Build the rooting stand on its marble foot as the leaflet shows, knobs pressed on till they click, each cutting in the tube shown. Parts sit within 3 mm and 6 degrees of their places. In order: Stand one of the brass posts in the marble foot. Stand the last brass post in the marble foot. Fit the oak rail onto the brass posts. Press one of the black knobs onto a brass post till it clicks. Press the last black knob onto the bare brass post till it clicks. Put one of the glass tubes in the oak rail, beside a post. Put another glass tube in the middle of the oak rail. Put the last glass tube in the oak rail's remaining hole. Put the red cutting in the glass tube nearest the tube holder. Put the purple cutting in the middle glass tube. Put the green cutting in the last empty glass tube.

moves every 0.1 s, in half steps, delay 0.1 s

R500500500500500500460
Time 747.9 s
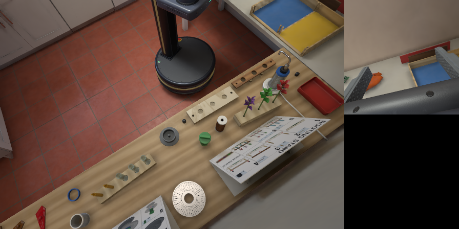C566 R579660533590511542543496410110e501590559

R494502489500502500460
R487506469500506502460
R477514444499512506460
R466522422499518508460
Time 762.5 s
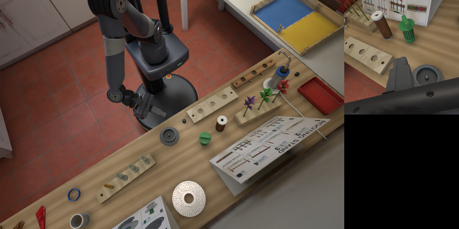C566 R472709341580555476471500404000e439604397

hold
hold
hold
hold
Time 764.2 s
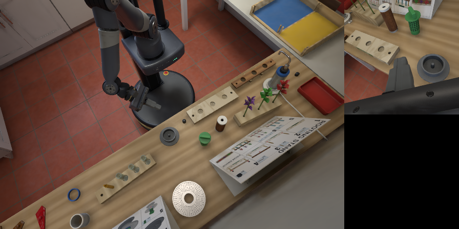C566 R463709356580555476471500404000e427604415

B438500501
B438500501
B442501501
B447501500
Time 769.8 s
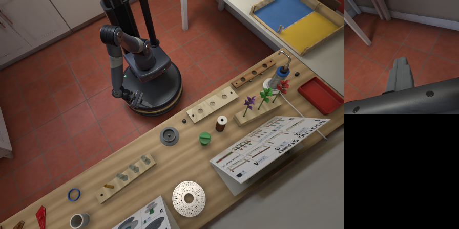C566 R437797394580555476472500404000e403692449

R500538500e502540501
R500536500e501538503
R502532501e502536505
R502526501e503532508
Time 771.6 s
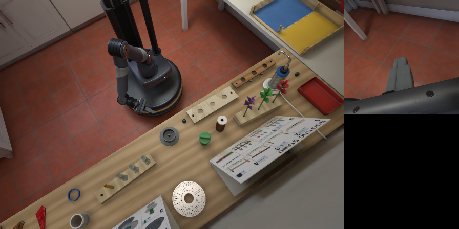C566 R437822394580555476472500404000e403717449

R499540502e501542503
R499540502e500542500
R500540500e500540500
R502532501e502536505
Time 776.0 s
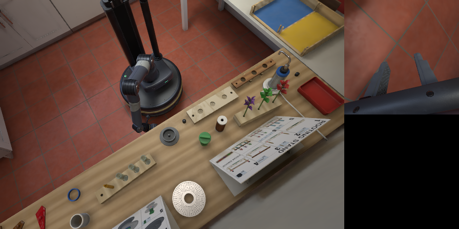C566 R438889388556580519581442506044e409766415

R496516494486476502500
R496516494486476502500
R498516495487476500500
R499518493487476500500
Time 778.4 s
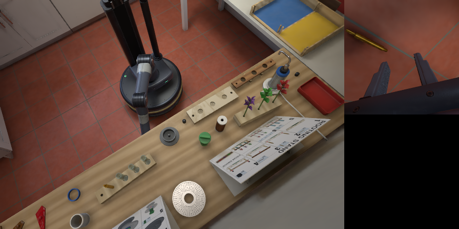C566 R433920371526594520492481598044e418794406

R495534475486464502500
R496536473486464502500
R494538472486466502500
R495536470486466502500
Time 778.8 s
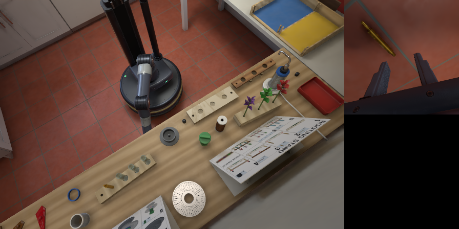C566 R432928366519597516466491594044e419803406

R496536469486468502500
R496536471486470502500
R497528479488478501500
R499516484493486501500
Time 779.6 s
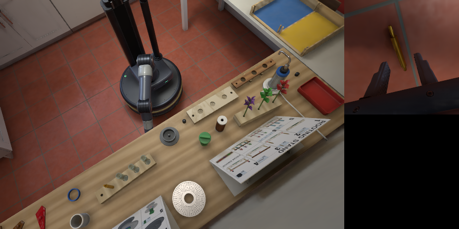C566 R431937359515598510443500582044e421813406

hold
R498498499
R499498497
R499498497
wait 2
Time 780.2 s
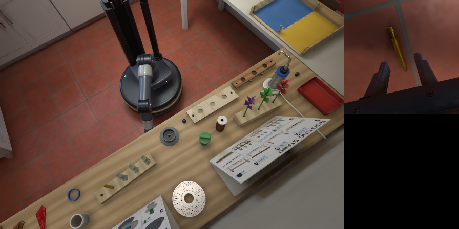C566 R431937358515598510443500582044e421813406

R499512497500500500488
R498526495
R497540492500502500500
R498548490
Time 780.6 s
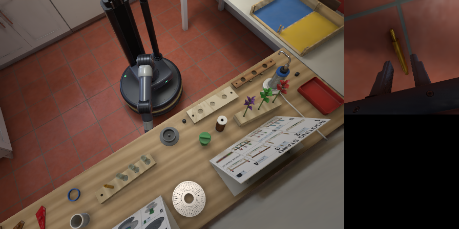C566 R431942357515598510444500583032e420821407

R501546494
R504536497
R503526499
R502518501
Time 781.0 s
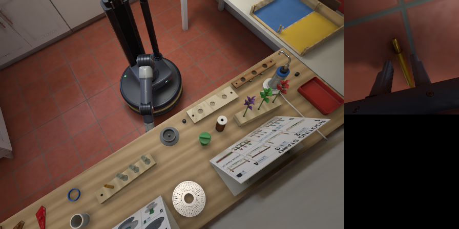C566 R431951356515598510444500583032e420833410

R502510501
hold
hold
R500498500500500500468
hold
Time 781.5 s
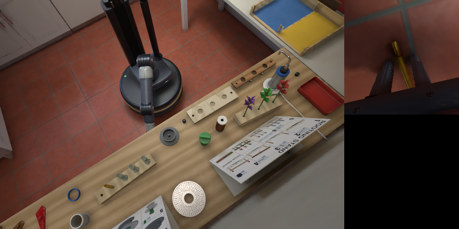C566 R431952356515598510444500583032e420834410

hold
hold
hold
hold
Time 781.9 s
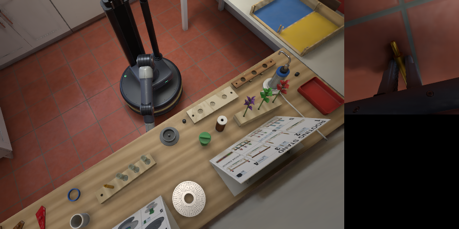C566 R431952356515598510444500583014e420834410

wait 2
R500478500
R500458500
R502434496499500502500
R505424498497500505500
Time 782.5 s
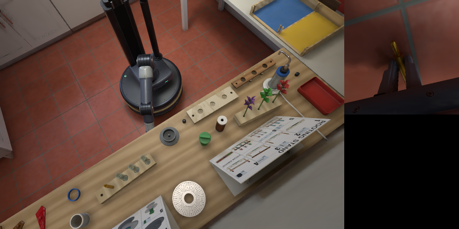C566 R431947356514598510444500583014e421824407

R515416492490500515500
R526416488486498524500
R533418488482496527500
R533424492479496528500
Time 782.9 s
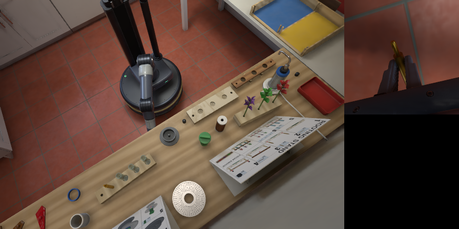C566 R435929354501600501443500582014e430801407

R534424504479496529500
R536422513479494529500
R535420524479494529500
R536418531479494529500
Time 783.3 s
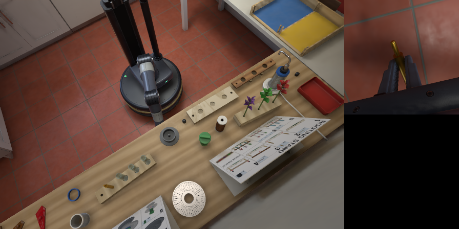C566 R443913356480597485440500580014e443783412

R537416538479492529500
R537416543477492529500
R537414547477492529500
R538414550477492529500
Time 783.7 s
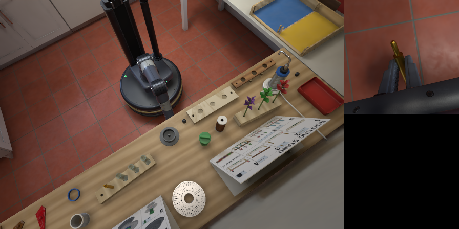C566 R452894365462586467435500576014e457768424

R540416554476492526500
R543416557474490525500
R542420559474492525500
R544424560475494528500
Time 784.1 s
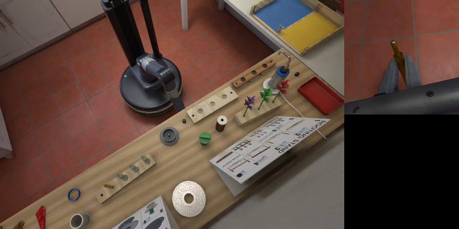C566 R461876377449569449430500571014e468758438

R546426564473494527500
R547430566474494525500
R549434567474496525500
R552438566472496524500
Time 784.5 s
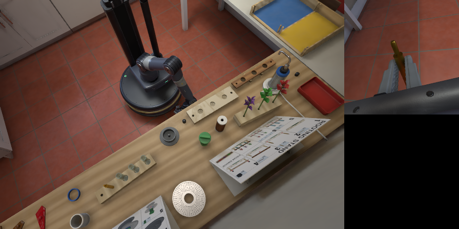C566 R471860391440547435426500568014e480756453

R554444567472496524500
R548450564476498521500
R538464550483500516500
R524478532487500512500
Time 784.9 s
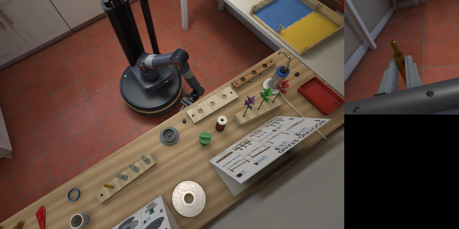C566 R483849406436523427425500566014e488758465

R510490516
R502496505
hold
hold
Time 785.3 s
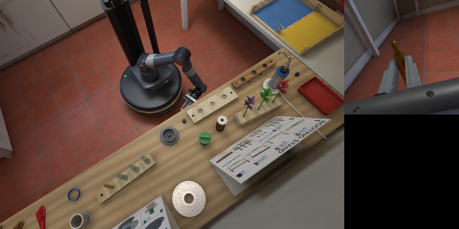C566 R485847409435518426425500566014e490759466

hold
hold
R496500498
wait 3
R500496500
R500492500e500496500
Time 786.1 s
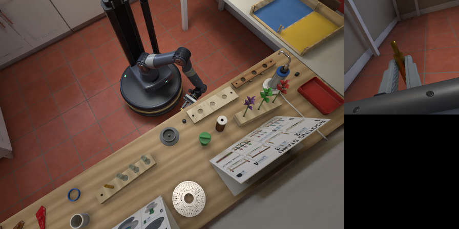C566 R485847409435518426425500566014e490759466

R500486500e503488499
R500480500e503482499
R497474501e500476500
R497468501e500470500
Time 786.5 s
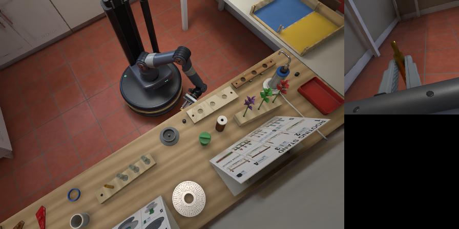C566 R485844409435518426425500566014e490755466

R500460500e500464500
R500456500e500460500
R498450499e497454501
R497448501e497452501
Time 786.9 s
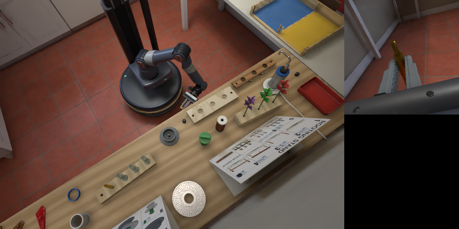C566 R485835409435518426425500566014e489746466

R497450501e499454502
R500454500e500458500
R500458500e500460500
R497458501e500462500
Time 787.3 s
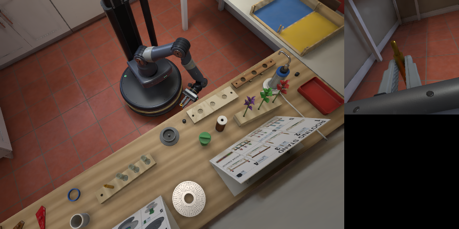C566 R485825409435518426425500566014e489736466

R497460501e501464498
R498460499e501462498
R500458500e500460500
R500458500e500460500
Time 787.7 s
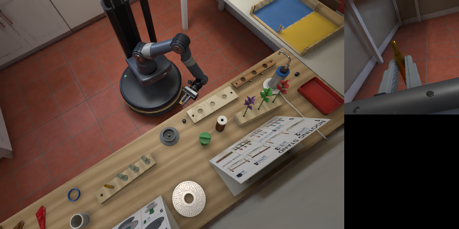C566 R485816409435518426425500566014e489727466

R497460501e503462499
R497458501e501460498
R498456499e500460500
R498458499e500462500
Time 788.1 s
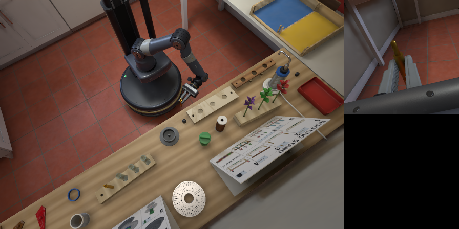C566 R485807409435518426425500566014e489718466

R498460499e500462500
R499460502e502462501
R499456502e500460500
R498456499e500460500
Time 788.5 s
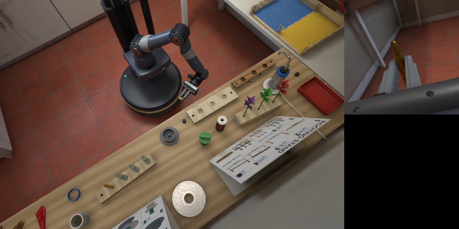C566 R485798409435518426425500566014e489710467

R498458499e500460500
R497460501e503462499
R497456501e502460501
R498456499e500460500
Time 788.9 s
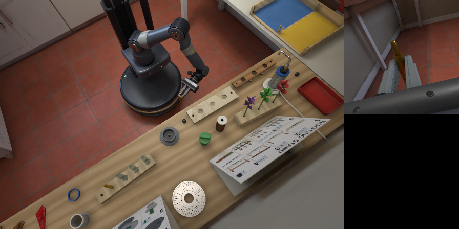C566 R485789409435518426425500566014e489700466

R498458499e500462500
R499462502e503464499
R499458502e503460499
R498452499e500456500
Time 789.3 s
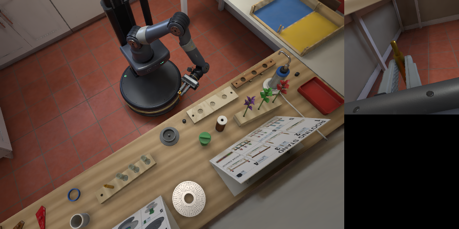C566 R485780409435518426425500566014e489692466

R498452499e498456499
R497456501e500460500
R497458501e502462501
R497460501e503462499
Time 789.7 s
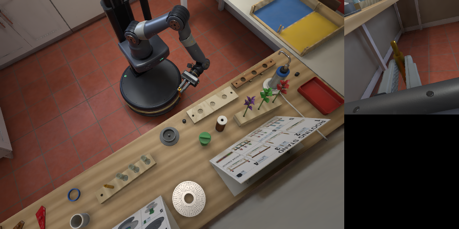C566 R485770409435518426425500566014e489682466

R497456501e500460500
R498458499e500462500
R498460499e501464498
R497460501e503464499
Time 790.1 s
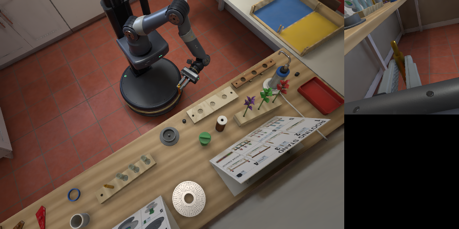C566 R485762409435518426425500566014e489673466

R497458501e502460501
R497458501e502460501
R498462499e503464499
R498466499e505468498
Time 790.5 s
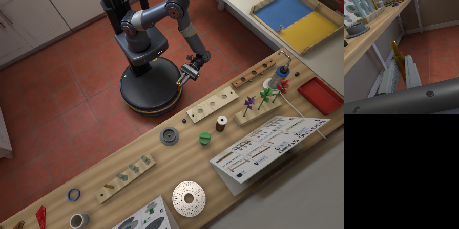C566 R485753409435518426425500566014e489665466

R497472501e505472498
R497478501e503480499
R499484502
hold
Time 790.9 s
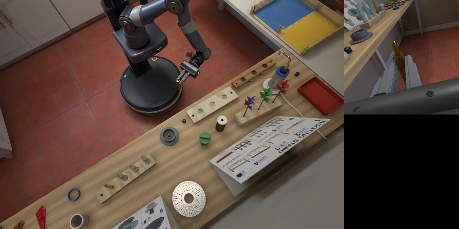C566 R485748409435518426425500566014e490660466

hold
hold
hold
R498492499e501494498
R498478499e501482498
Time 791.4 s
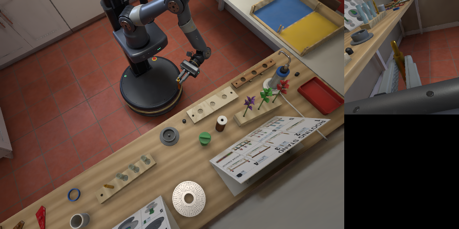C566 R485747409435518426425500566014e490659466

R497464501e500468500
R497452501e497456501
R497446501e497452501
R496450498e498454499
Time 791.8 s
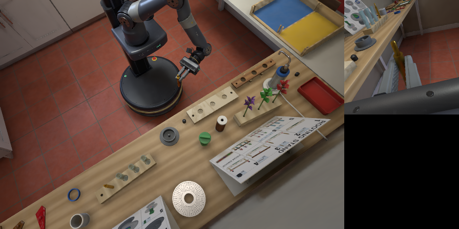C566 R485737409435518426425500566014e489650466

R498454499e500458500
R497456501e500460500
R497458501e500462500
R497460501e501464498
